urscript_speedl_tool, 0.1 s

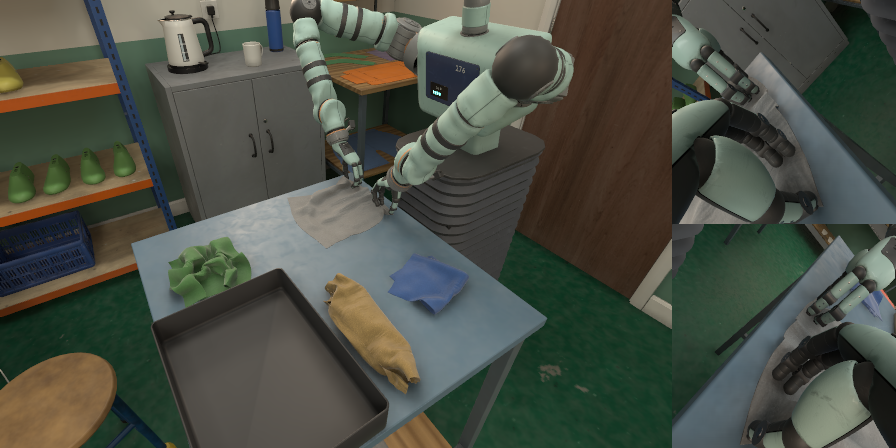R 40 564 956, 0 100 -1, 53 -1 -85, 35, tips 13 16 104, 18 65 105, 3 63 105. L 129 564 817, 0 100 1, 53 0 -85, 33, tips 13 -21 104, 18 -65 105, 3 -66 105. Base. Camera 576, -1 60 80, 100 1 0

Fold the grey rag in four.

speedl(in_tool([0.001, -0.020, 0.000, 0.00, 0.00, 0.00]), a=5) # right
rq_move(249) # right
set_thumb([0.011, 0.091, -0.040]) # right
set_index([0.000, -0.074, -0.020]) # right
set_middle([-0.001, -0.032, -0.009]) # right
speedl(in_tool([0.002, 0.023, -0.002, 0.00, 0.00, 0.00]), a=5) # left
rq_move(255) # left
set_thumb([0.010, -0.094, -0.040]) # left
set_index([-0.010, 0.066, -0.017]) # left
set_middle([0.000, 0.035, -0.010]) # left
set_base([0.000, 0.000, 0.00])
